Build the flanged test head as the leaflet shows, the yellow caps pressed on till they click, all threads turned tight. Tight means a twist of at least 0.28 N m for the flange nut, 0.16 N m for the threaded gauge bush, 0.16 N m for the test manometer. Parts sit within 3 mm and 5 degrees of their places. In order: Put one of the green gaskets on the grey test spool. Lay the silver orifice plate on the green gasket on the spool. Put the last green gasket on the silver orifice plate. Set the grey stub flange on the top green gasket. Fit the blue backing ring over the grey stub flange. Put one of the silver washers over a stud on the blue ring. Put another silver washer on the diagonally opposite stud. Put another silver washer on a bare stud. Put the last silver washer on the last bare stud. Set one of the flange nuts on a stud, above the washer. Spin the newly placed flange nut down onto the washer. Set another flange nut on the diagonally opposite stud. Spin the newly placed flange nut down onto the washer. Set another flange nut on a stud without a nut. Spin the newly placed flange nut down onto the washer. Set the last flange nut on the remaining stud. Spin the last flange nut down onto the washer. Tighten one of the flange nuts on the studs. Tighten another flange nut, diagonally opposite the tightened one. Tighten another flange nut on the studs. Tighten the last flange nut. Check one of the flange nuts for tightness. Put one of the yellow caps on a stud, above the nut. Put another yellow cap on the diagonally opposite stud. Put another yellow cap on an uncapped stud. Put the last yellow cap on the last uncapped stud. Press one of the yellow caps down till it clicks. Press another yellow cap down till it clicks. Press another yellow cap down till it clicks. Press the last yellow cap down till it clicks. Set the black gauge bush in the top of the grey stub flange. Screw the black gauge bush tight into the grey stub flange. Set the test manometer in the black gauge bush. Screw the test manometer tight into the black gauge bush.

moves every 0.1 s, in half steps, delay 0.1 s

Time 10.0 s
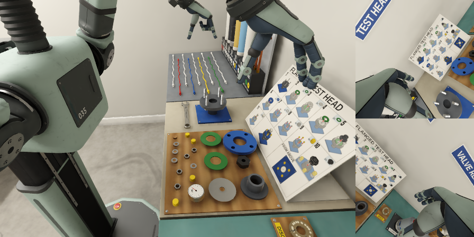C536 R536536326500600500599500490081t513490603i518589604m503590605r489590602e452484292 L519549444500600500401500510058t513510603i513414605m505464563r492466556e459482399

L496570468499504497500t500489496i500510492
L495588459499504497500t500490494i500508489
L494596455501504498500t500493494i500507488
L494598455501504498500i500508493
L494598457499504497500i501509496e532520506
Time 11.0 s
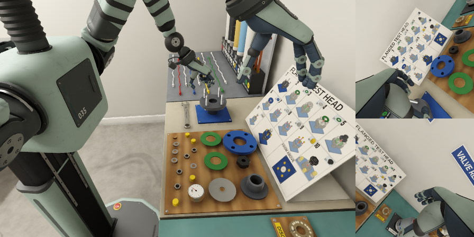C536 R536535326500600500599500490081t513490603i518589604m503590605r489590602e452484292 L518600421504600499402504519028t513491592i513437591m505464563r492466555e479495400

L494598455501504498500t500493500i501508498m500500498r500500499
L494596455499504497500t500501499i500501500m500500499r500499500
L496592457500504496500t501499498i500499500r500500501e549574502
L493582463499504497500t501498499m500500501r500500501
L496562473499504497500t501497499
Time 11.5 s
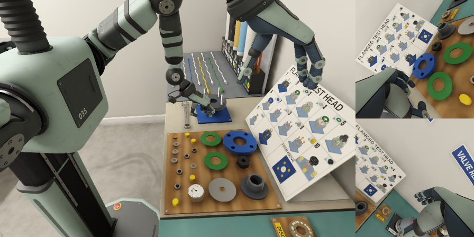C536 R536536325500600500599500490081t513490603i518589604m503590605r489590602e452484292 L517623410506600499403506522023t513487591i514439591m505464562r492466556e492515399

L497540481t500498500
hold
L496502499
hold
hold
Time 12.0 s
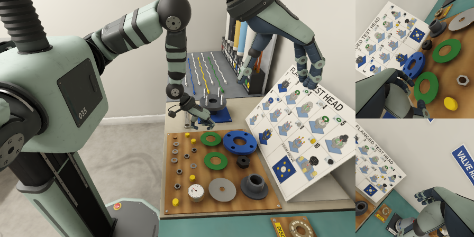C536 R536536325500600500599500490081t513490603i518589604m503590605r489590602e452484292 L517630407507600498403507523021t514484591i514437591m505464563r492466556e494520397

hold
hold
L497496501
hold
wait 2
L500516500
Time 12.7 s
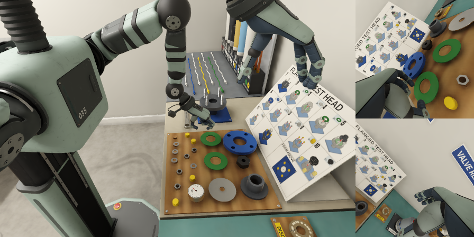C536 R536536325500600500599500490081t513490603i518589604m503590605r489590602e452484292 L517630407507600498403507523021t514484591i514437591m505464563r492466556e494520397

L503534497
L503542497
L501540496
L498534499
L498526499
